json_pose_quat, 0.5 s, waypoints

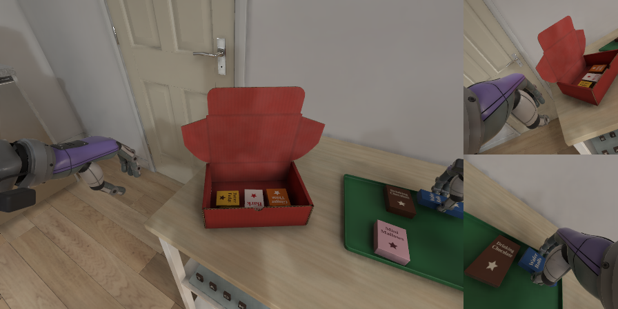R 614 -463 801, 0 0 -100, 92 -38 0, 35, tips 16 20 125, 21 70 125, 4 70 126, -13 69 122. L 470 260 913, 28 -15 -95, -91 27 -31, 26, tips 15 -26 125, 21 -67 125, 4 -67 125, -12 -68 121. Base. Camera 206 12 1196, 80 11 -60, 13 -99 0
{"right": {"position": [0.614, -0.463, 0.801], "rotation": [0.001, -0.831, -0.556, -0.001], "gripper": 0.035, "thumb": [0.016, 0.020, 0.125], "index": [0.021, 0.070, 0.125], "middle": [0.004, 0.070, 0.126], "ring": [-0.013, 0.069, 0.122]}, "left": {"position": [0.470, 0.260, 0.913], "rotation": [0.068, -0.588, 0.793, -0.145], "gripper": 0.026, "thumb": [0.015, -0.026, 0.125], "index": [0.021, -0.067, 0.125], "middle": [0.004, -0.067, 0.125], "ring": [-0.012, -0.068, 0.121]}, "base": [0.000, 0.000, 0.000]}

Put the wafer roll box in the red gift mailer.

{"right": {"position": [0.607, -0.412, 0.842], "rotation": [0.000, -0.761, -0.649, -0.002], "gripper": 0.020, "thumb": [0.016, 0.037, 0.122], "index": [0.021, 0.062, 0.124], "middle": [0.004, 0.064, 0.124], "ring": [-0.013, 0.066, 0.121]}, "left": {"thumb": [0.016, -0.025, 0.124]}}
